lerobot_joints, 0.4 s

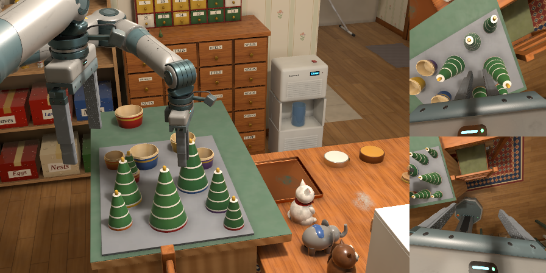R joints 118 31 -88 106 -62 99 -102, 511 -111 479, 0 0 -100, 0 -100 0, 128. L joints 92 54 -101 100 90 -80 46, 605 352 171, -1 0 -100, 0 -100 0, 29. Torso joints 834. Base. Camera 874 -953 947, -14 87 -47, 99 14 -3
{"right_j1.pos": 118.3, "right_j2.pos": 30.5, "right_j3.pos": -87.7, "right_j4.pos": 106.0, "right_j5.pos": -61.9, "right_j6.pos": 98.9, "right_j7.pos": -101.9, "right_grip.pos": 100, "left_j1.pos": 91.6, "left_j2.pos": 53.9, "left_j3.pos": -101.2, "left_j4.pos": 99.9, "left_j5.pos": 89.5, "left_j6.pos": -80.4, "left_j7.pos": 45.9, "left_grip.pos": 23, "t1.pos": 833.9, "forward.pos": 0.0, "left.pos": 0.0, "turn_left.pos": 0.0}

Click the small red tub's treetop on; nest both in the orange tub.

{"right_j1.pos": 118.3, "right_j2.pos": 30.6, "right_j3.pos": -87.6, "right_j4.pos": 106.0, "right_j5.pos": -61.8, "right_j6.pos": 98.9, "right_j7.pos": -101.8, "right_grip.pos": 100, "left_j1.pos": 89.2, "left_j2.pos": 39.3, "left_j3.pos": -99.8, "left_j4.pos": 79.1, "left_j5.pos": 91.2, "left_j6.pos": -79.7, "left_j7.pos": 39.9, "left_grip.pos": 23, "t1.pos": 833.6, "forward.pos": 0.0, "left.pos": -0.1, "turn_left.pos": 0.0}
